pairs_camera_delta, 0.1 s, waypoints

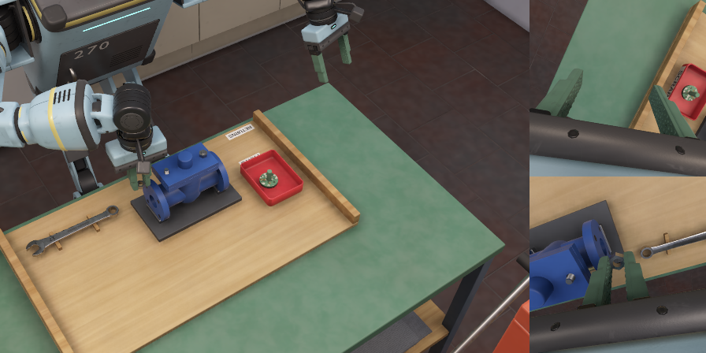R -259 10 1532, -6 66 75, -87 34 -37, 16. L 162 -252 1708, 26 80 54, -65 56 -52, 80. Base. Camera 1341, 5 -65 -75

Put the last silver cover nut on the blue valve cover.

R: position x=+21 y=-27 z=-1 rotation rx=+0.2 ry=-1.3 rz=-1.4 grip=-16 | L: position x=-1 y=+0 z=+0 | base forward=+0 left=+0 turn_left=+0.0
